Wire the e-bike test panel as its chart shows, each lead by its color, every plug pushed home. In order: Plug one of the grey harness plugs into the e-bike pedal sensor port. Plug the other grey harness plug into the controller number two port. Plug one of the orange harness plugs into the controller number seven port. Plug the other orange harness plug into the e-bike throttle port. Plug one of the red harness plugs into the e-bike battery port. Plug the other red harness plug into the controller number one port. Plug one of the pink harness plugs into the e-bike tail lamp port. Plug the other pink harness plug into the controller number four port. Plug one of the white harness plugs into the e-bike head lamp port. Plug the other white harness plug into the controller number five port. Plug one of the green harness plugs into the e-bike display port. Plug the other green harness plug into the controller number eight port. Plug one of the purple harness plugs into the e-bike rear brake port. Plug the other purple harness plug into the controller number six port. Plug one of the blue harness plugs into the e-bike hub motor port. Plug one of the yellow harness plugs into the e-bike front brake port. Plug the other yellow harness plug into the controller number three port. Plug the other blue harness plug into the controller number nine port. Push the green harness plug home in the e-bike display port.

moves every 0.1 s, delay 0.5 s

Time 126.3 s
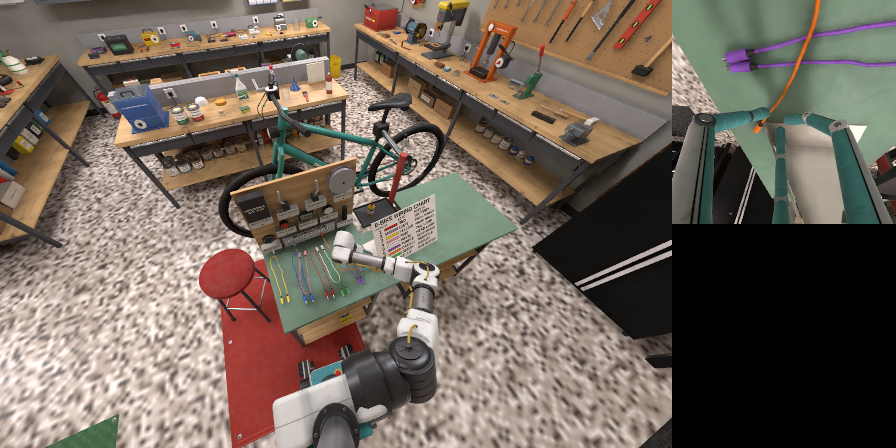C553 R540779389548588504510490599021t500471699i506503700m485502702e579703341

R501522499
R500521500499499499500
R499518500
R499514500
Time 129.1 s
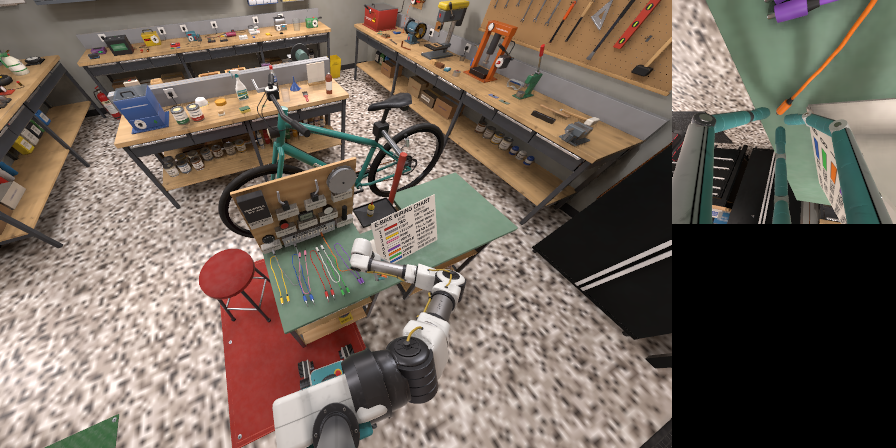C553 R560780377549587499520490597021t500471699i506503700m485502702e597699331

hold
hold
R499507505500505500500
R500513508500509500500
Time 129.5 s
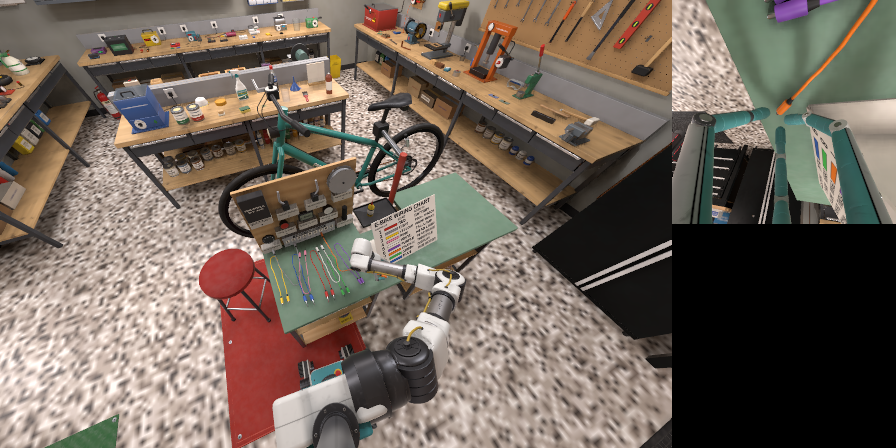C553 R560780377549587499520490597021t500471699i506503700m485502702e597699331

R500517509500509500500
R500518508500506500500
R500517505
R500515503
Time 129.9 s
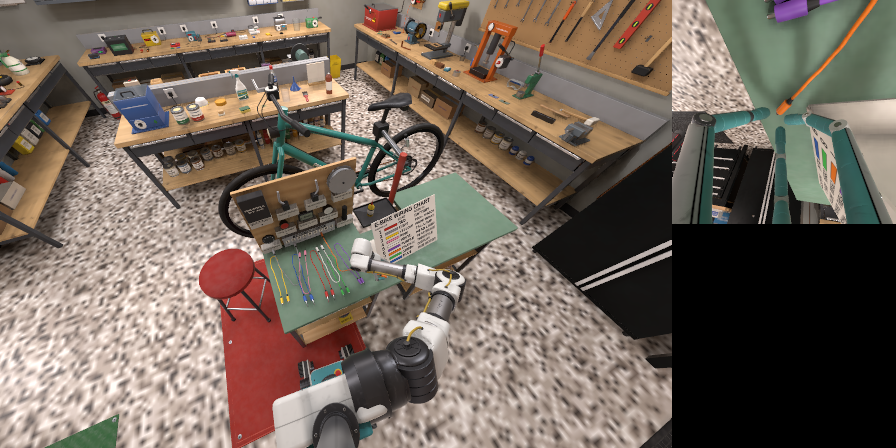C553 R560781377549587498521490597021t500471699i506503700m485502702e596700331

R499511501
hold
hold
Rt500502501i497499500m511500498
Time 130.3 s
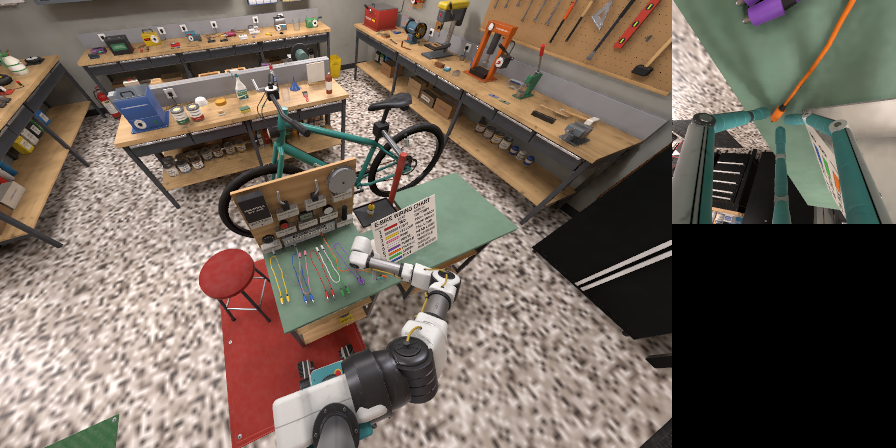C553 R561786379548587494530490595021t500471699i506503700m485502702e593702332

Rt500504501i496498500m513499498
R499505502
Rt500506500
R500507502t500506500
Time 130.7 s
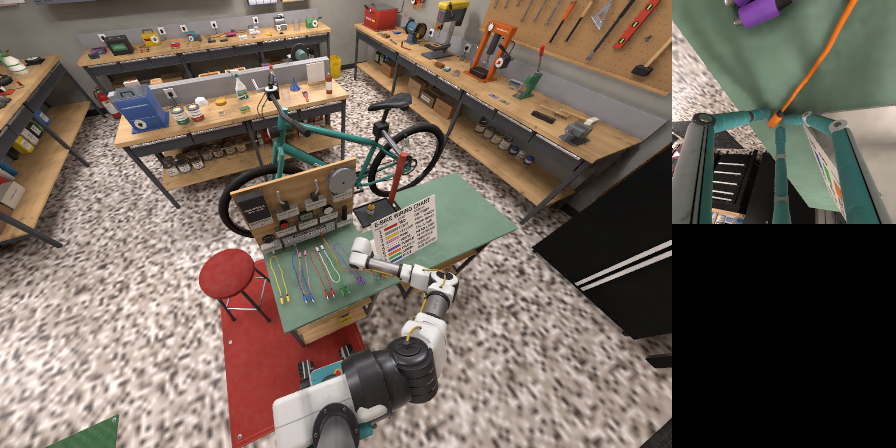C553 R561788379548587494530490595020t500472699i506503700m485502702e593703332

hold
R500507502t500501500
Rt500507498i489494495m513494494
R500507502t500514495i480489490m521489489
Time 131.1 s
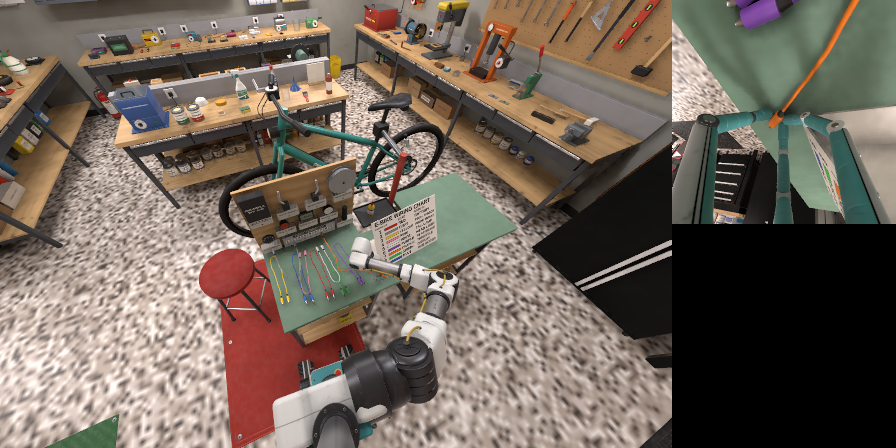C553 R561788379548587494530490595011t500475700i505502700m495502701e593703332

Rt500519493i474486486m528485485
Rt500518495m527486486
hold
hold
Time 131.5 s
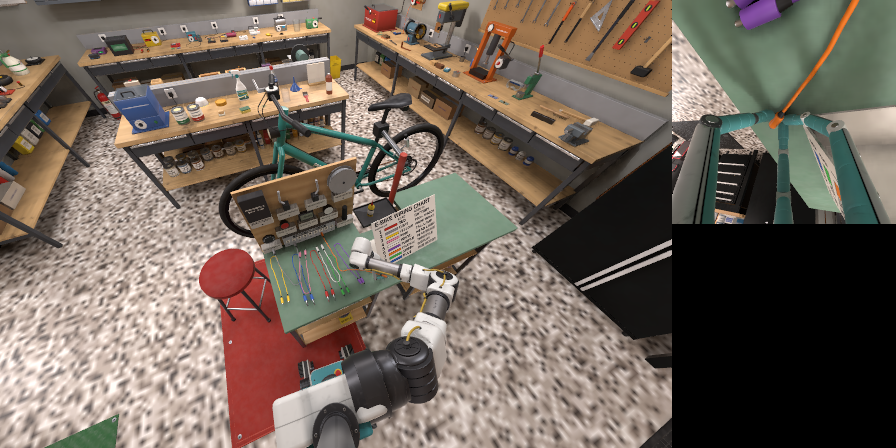C553 R561788380548587494530490595007t500479699i504502700m495501701e593703333

R499504501
R499502501
hold
R499501501
R499500501
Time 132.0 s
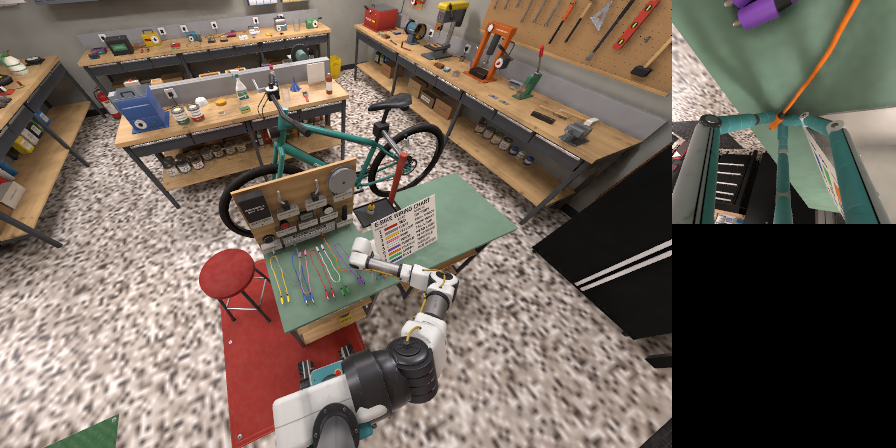C553 R561788380548587494530490595005t500481698i503501699m496501700e593703332

R499498501
R495493498t500511497i482490492m520490491e514489495
R490487495
R484480493
R479474493499498501500e511483502
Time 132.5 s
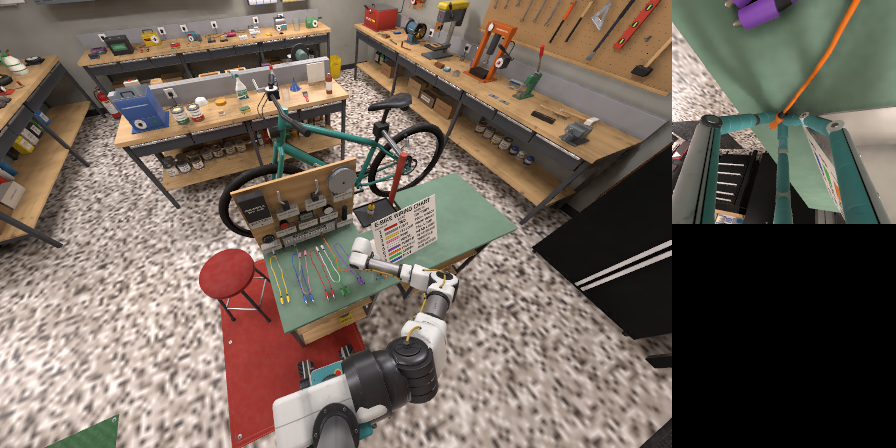C553 R561788379548588494530490595005t500481698i503501699m496500700e593703332

R474470499496489504500e513475505
R470466507493477509500e515471505
R464462517490463513500t500513496i479489490m522489489e517470503
R458459524490453516500t500515495i477487488m524488487
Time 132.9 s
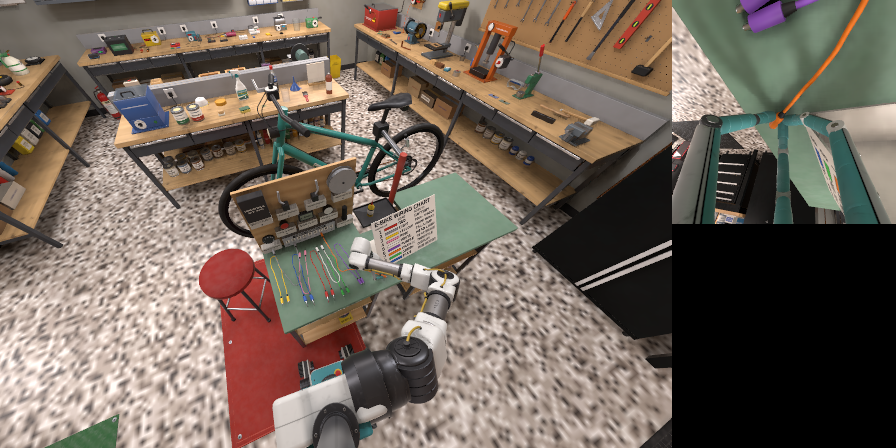C553 R558784377548588494530490595005t500481698i504501700m496501700e593702332

R454461531491446517500t500517495i475486487m527486486
R453467535494444516500
R454479540497443514500
R454490544501442512500
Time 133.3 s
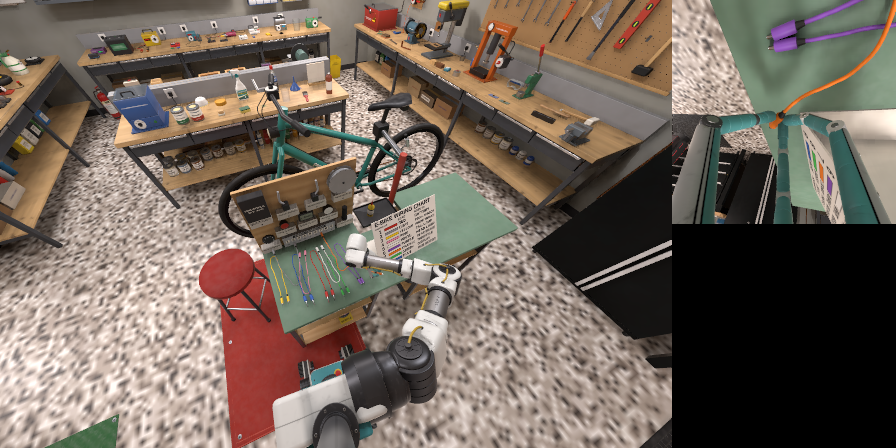C553 R547771380539592500501499600005t500481698i504501700m496501700e594695336

R454502549504441510500t500511497i481490491m519490491
R455511551508441508500i480490491m521490490
R457519550511443506500t500514496i478488489m523488488
R462525546514445505500t500516495i476487488m525487487
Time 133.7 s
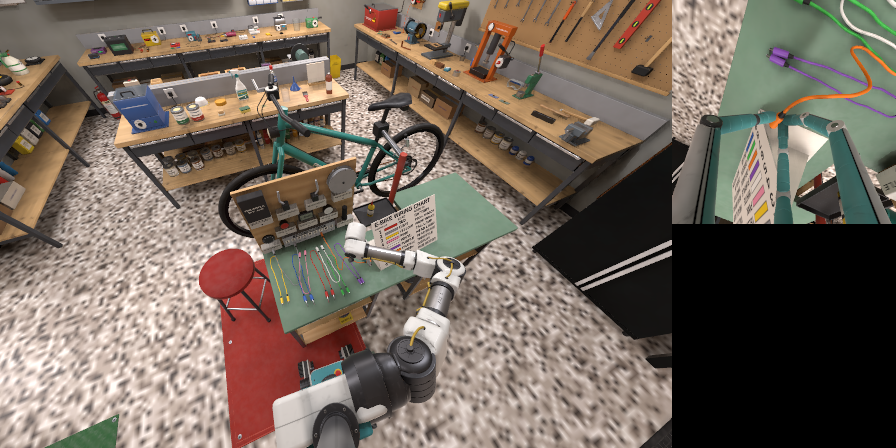C553 R532761390520597511447501584004t500481698i504501700m496501700e593688339

R469533536515449503500t500517495i474486487m526486486
R478540527517454502500
R484546518517459501500
R489547513516465501500
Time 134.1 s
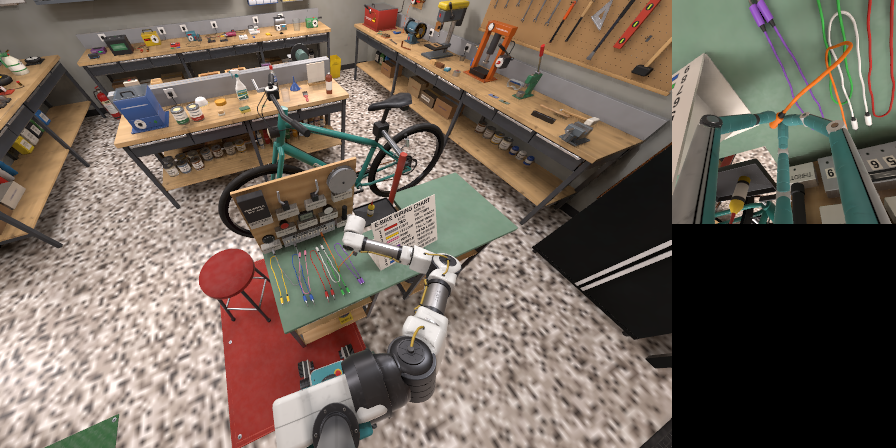C553 R515762407497597523406490531005t500481698i504501700m496501700e590689342

R493540508513474500500
R496531505509483500500
R497522502505491500500
R498516502t500511497i482490491m520490491
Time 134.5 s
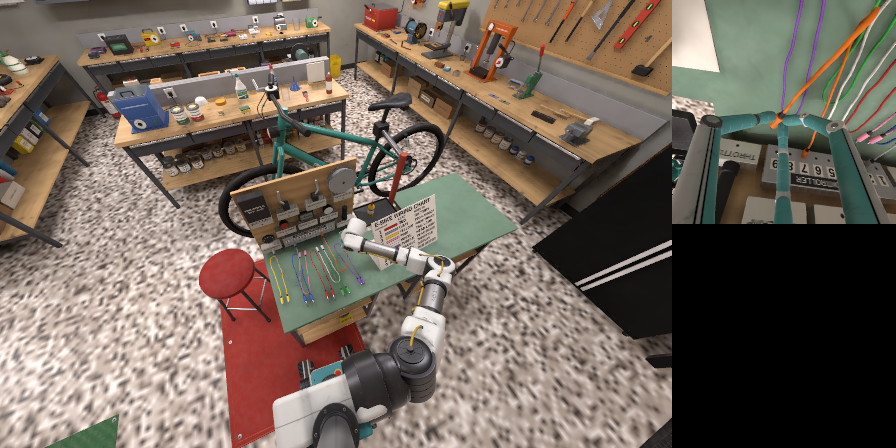C553 R504775419476591534406488468004t500481698i504501700m496500700e588693341

R499511502501499500500
hold
hold
hold
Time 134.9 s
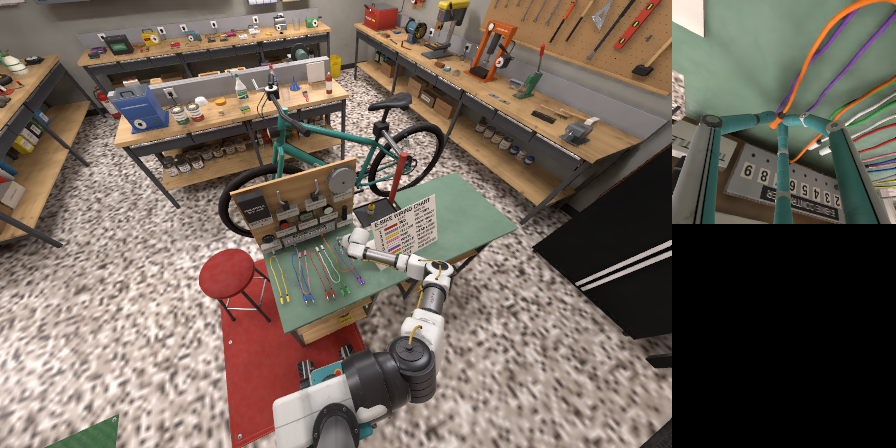C553 R502785420469587538414492449005t500481698i504501700m496500700e588697338

R500502502t500509498i484492493m517492492
R501503502t500506499i487494495m514494494
Rt500504499i490495496m511495495
R500503502t500503499i492497496m509497496
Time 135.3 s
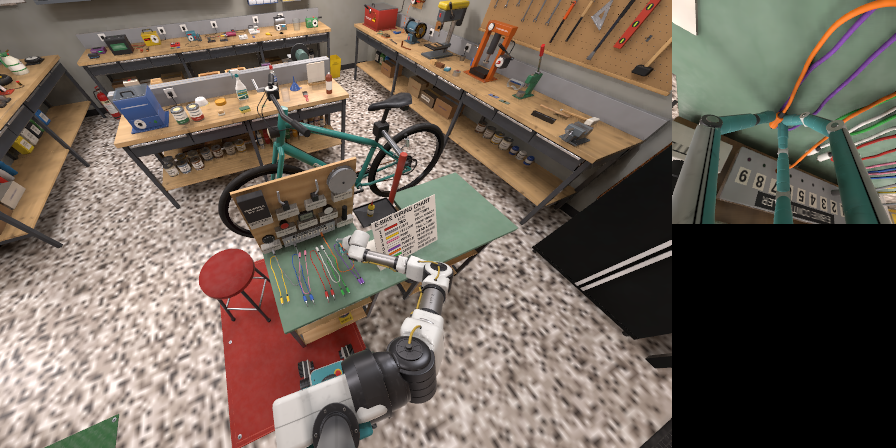C553 R502786420469587538415492449005t500481698i504501700m496500700e588698338

R499504502t500502499i493497497m508497497
R499505502
R499506502t500503500
R499506502t500502500i493498498m506498498
Ri494498498
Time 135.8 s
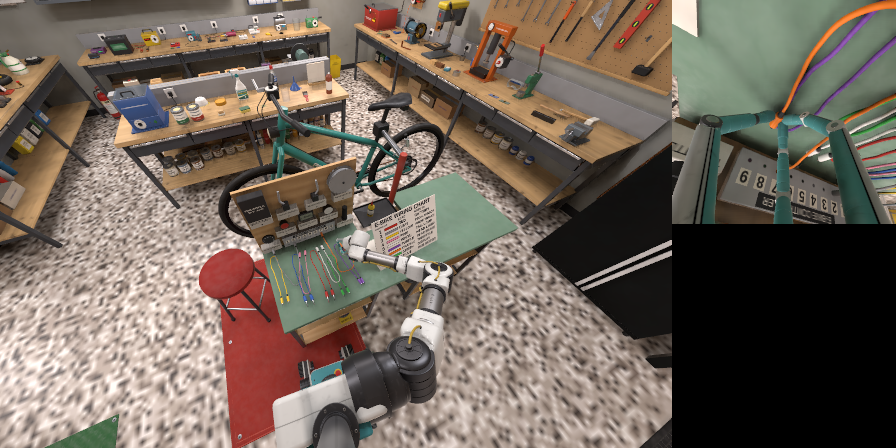C553 R503787421469587538415492449007t500479699i505501700m496501700e588698338

hold
R499503501i495499499m506499498
Rt500502500
Rm505499498
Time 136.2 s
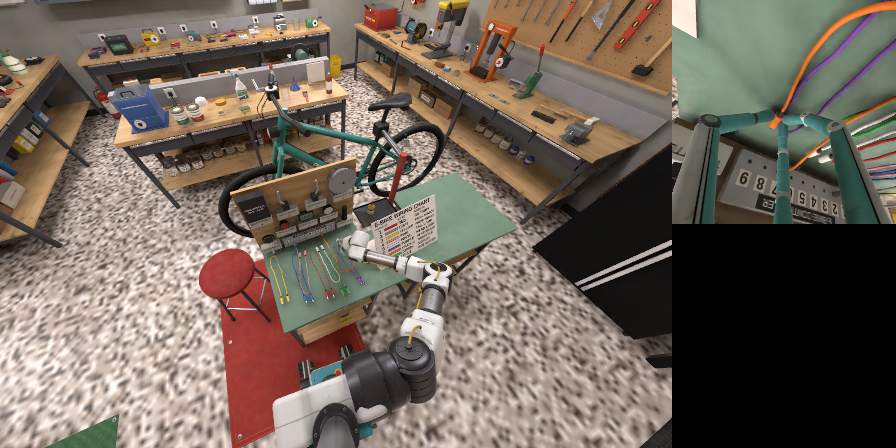C553 R503787421469587538415492449008t500478699i505501700m496500700e588699338

hold
Rt500506498i491496497m511496496
R499502502t500512496i484493493m518492492
R499501502t500517494i478489489m524489488
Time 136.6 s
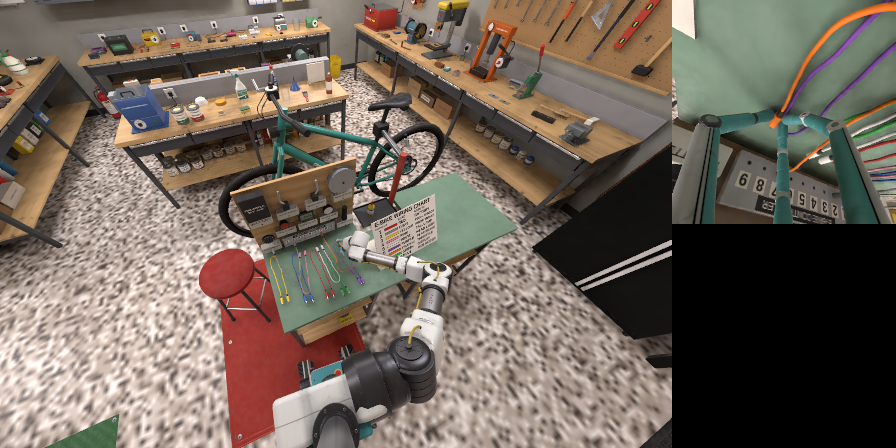C553 R503788421469587538415492449008t500478699i505501700m496500700e588699338

R499500502m524489488
R498498502500504500500t500512496i481490491m520490490
R497497501500510499500t500509498i484492493m517492492
R494495500500520499500
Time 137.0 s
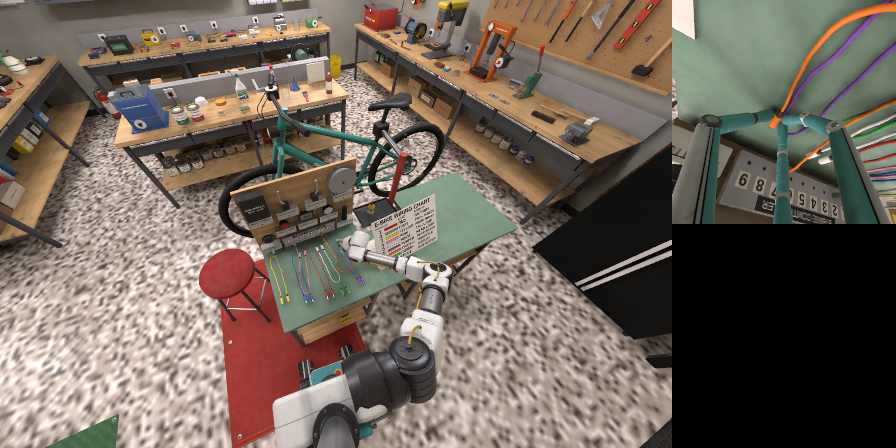C553 R503788421469587538415492449007t500479699i504501700m495500700e588699338

R492494500500531499500
R491494499501536500500e494514495
R492496500503534501500t500511497i483491492m518491491
R494501500503524501500t500510497i484492492m517492492
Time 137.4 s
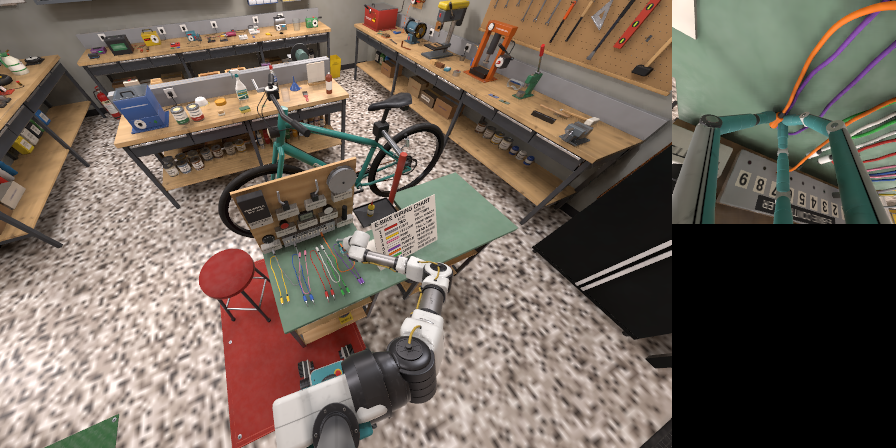C553 R503787421470587539413492451005t500481698i504501700m496500700e588699338

R497507501502513500500
R498509502
hold
R499505501500501500500
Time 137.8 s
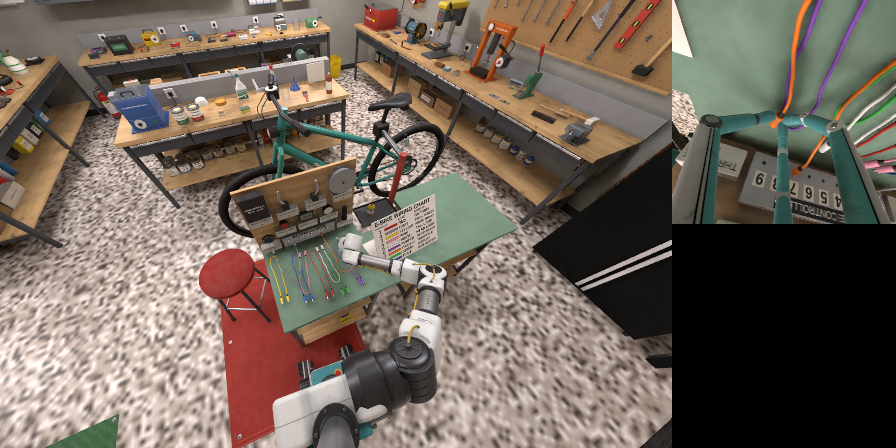C553 R502784421487587548401492487005t500480698i504501700m496500700e582705338

hold
R499502501
hold
Rt500508498i485493494m515493493
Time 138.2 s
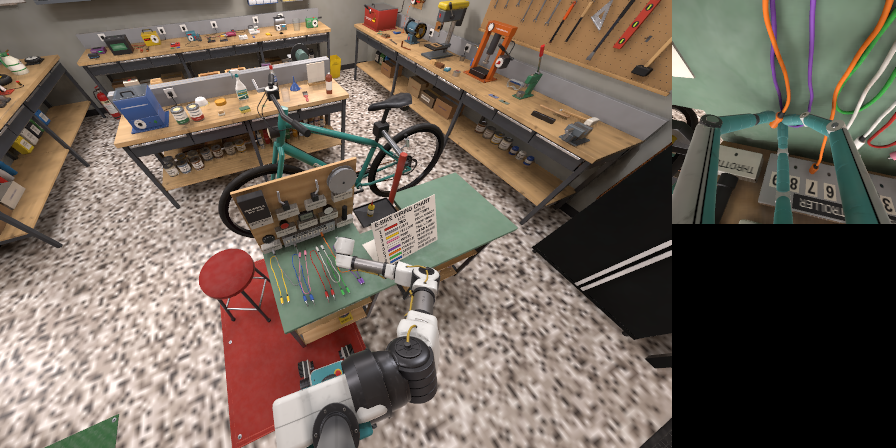C553 R502786421492586551400492498005t500480698i504501699m496500700e579708338

R497502502t500506499i488495496m512495495
R496502501t500504499i490496496m510496496
R496503501t500503500i492497497m509497497
Rt500503500m508497497
R498505501i492497497
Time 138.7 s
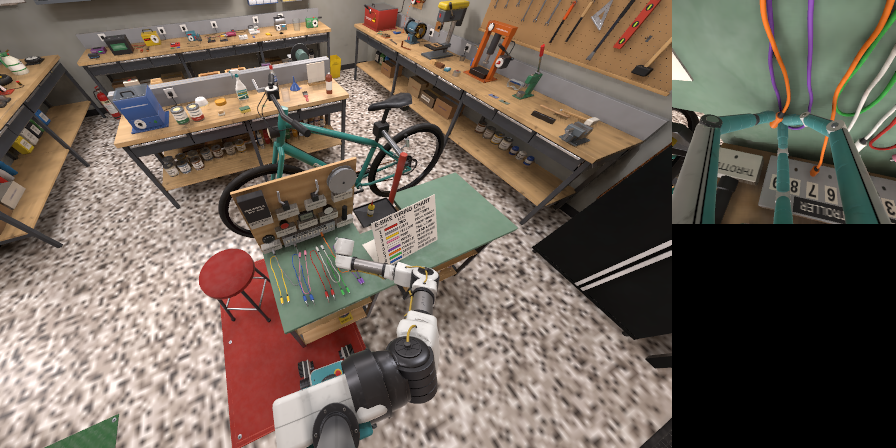C553 R502786421493586551400492499005t500480698i504501700m496500700e579708338

R499506502t500503499
R499507502i493497497m508497497
R499507502m507498497
Rt500502500i494498498
